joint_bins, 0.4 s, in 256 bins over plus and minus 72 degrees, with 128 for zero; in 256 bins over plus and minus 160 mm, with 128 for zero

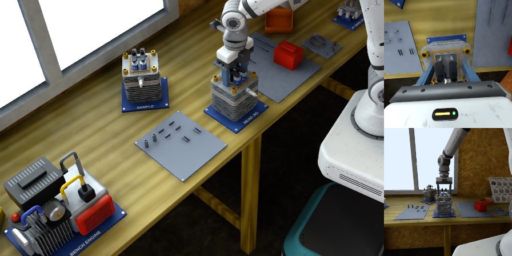R joints -21 13 115 0 52 33, 471 160 139, 0 0 -100, -20 -98 0, 70. Torso joints 464. Base. Camera -150 1203 1247, 41 -53 -74, -83 -56 -6

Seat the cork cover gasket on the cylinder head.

128 127 127 128 130 128 162 128 128 128 128
